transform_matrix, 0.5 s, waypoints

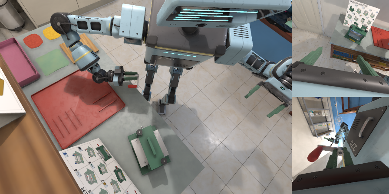R 201 -210 193, -8 99 13, -99 -7 -11, 20. L 366 368 352, 58 -52 -62, -67 -75 1, 110. Base. Camera 664 -170 947, -41 4 -91, -10 99 9
right matrix: 0.098 -0.992 -0.079 0.201 0.136 -0.065 0.988 -0.210 -0.986 -0.108 0.129 0.193; gripper: 0.020
left matrix: 0.470 -0.665 0.580 0.366 -0.409 -0.747 -0.524 0.368 0.782 0.009 -0.623 0.352; gripper: 0.110
base: 0.000 0.000 0.000

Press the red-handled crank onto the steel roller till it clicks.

right matrix: -0.271 -0.919 0.285 0.290 0.474 0.130 0.871 -0.177 -0.838 0.371 0.401 0.224; gripper: 0.000
left matrix: 0.470 -0.665 0.580 0.367 -0.409 -0.746 -0.525 0.368 0.782 0.010 -0.623 0.352
